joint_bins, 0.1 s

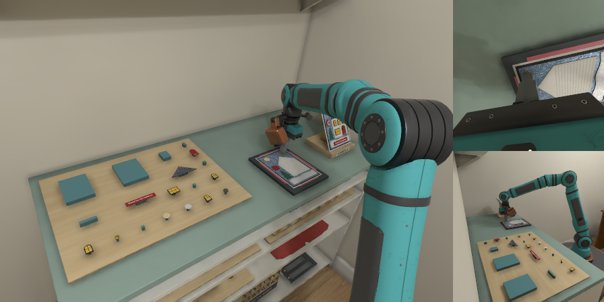R joints 53 17 94 0 69 -120, 513 -594 818, 0 1 -100, -92 39 0, 0. Camera 247 365 1417, 40 -73 -55, -85 -52 8

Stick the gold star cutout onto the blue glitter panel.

128 128 129 128 127 128 0
